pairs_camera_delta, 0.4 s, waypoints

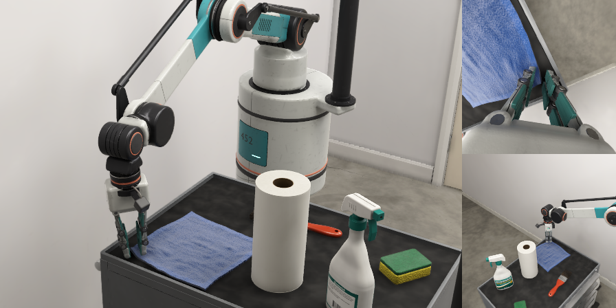R -214 196 1688, 4 88 47, -96 16 -22, 22. Camera 1927, 2 -89 -45

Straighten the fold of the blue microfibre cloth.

position x=-1 y=-6 z=-3 rotation rx=-0.4 ry=-0.8 rz=-0.5 grip=+3
